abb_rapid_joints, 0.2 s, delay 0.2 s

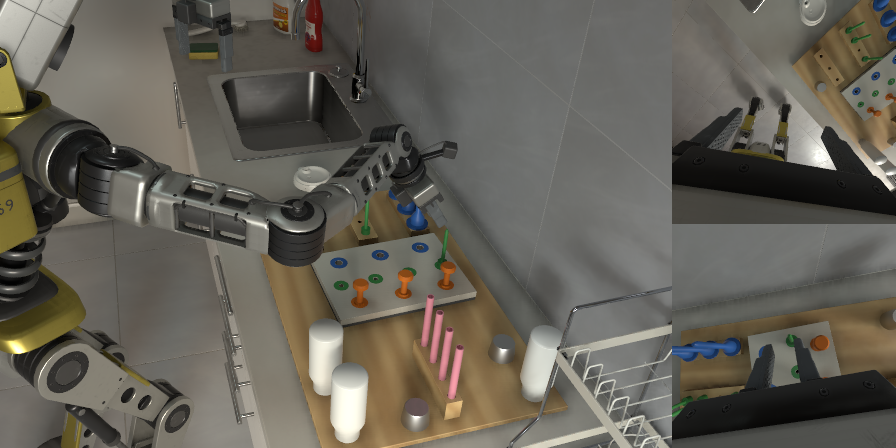R joints 73 68 -70 81 -118 70 45, 554 -509 157, 45 -26 -85, -50 -86 0, 28. L joints 134 0 -102 66 -46 98 -115, 400 -50 397, 0 0 -100, 0 -100 0, 110. Torso joints 384. Base. Camera -454 -1072 949, 63 51 -58, 64 -77 2
T_ROB_R: MoveAbsJ [73.1,68.3,-69.6,81.1,-118.4,70.3,44.9], vmax, fine, tool0;
T_ROB_R: g_MoveTo 28.3;
T_ROB_L: MoveAbsJ [133.5,-0.2,-101.8,66.4,-45.7,97.8,-114.8], vmax, fine, tool0;
T_ROB_L: g_MoveTo 110.0;
Set_torso [384.3];
Set_base [0.0,0.0,0.0];

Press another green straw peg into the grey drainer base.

T_ROB_R: MoveAbsJ [73.7,64.5,-70.5,94.2,-122.4,77.9,57.6], vmax, fine, tool0;
